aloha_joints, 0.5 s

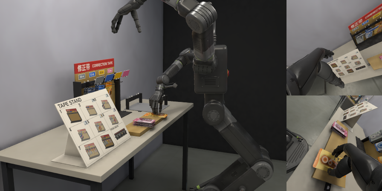R joints 92 62 -123 119 92 -26 -29, 341 -179 45, 0 0 -100, 25 97 0, 49, tips 15 15 125, 24 79 126, 7 78 125, -10 40 66, -21 39 59. L joints 7 127 32 94 121 -83 22, 369 365 567, 0 0 -100, -100 0 0, 96, tips 15 12 123, 21 -106 124, 4 -106 125, -13 -107 122, -28 -104 102. Torso joints 290. Base. Camera -78 1749 542, 26 -95 -19, -97 -26 -1
[0.129, 2.219, 0.566, 1.637, 2.106, -1.451, 0.390, 1.00, 0.015, 0.012, 0.123, 0.021, -0.106, 0.124, 0.004, -0.106, 0.125, -0.013, -0.107, 0.122, -0.028, -0.104, 0.102, 1.603, 1.087, -2.153, 2.077, 1.599, -0.455, -0.507, 0.51, 0.015, 0.015, 0.125, 0.024, 0.079, 0.126, 0.007, 0.078, 0.125, -0.010, 0.040, 0.066, -0.021, 0.039, 0.059, 0.290, 0.000, 0.000, 0.000]

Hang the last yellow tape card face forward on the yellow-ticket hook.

[0.129, 2.218, 0.566, 1.637, 2.106, -1.452, 0.390, 1.00, 0.015, 0.012, 0.123, 0.021, -0.106, 0.124, 0.004, -0.106, 0.125, -0.013, -0.107, 0.122, -0.028, -0.104, 0.102, 1.576, 1.077, -2.159, 2.065, 1.563, -0.427, -0.499, 0.43, 0.015, 0.020, 0.125, 0.024, 0.073, 0.126, 0.007, 0.074, 0.125, -0.010, 0.041, 0.065, -0.021, 0.039, 0.059, 0.290, 0.000, 0.000, 0.000]
